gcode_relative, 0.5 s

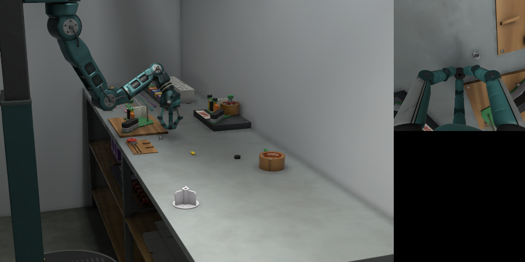R 513 83 858, 0 0 -100, -68 73 0, 19, tips 0 -17 152, 16 9 152, -16 9 152. Base. Camera -117 -2298 1526, 29 92 -27, 95 -30 0

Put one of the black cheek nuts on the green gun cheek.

G91 G1 X-38.7 Y115.1 Z50.3 A-0.2 B-0.4 C29.0 S3.7
